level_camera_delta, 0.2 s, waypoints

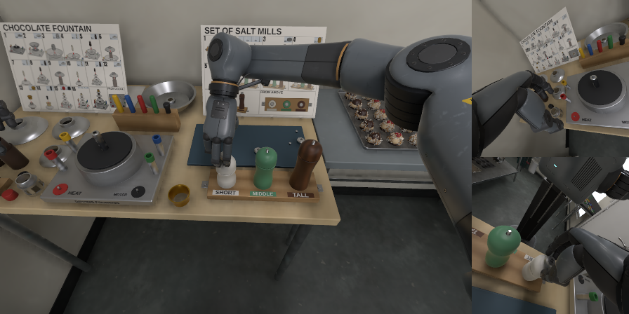R -25 402 364, -3 100 0, -19 -1 -98, 31, tips 17 23 123, 26 70 124, 6 71 125, -13 40 66. L -444 287 310, -1 100 0, 47 1 -88, 60, tips 16 -8 124, 27 -85 125, 6 -85 125, -13 -40 66. Base. Head 0 49. Camera 1394, 0 75 66, 100 0 0

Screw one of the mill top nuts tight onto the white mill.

R499499500501446499499t500500500i500500500m500500500r500500500 L500500500500500500500t500500500i500500500m500499500r500500500 B500500500
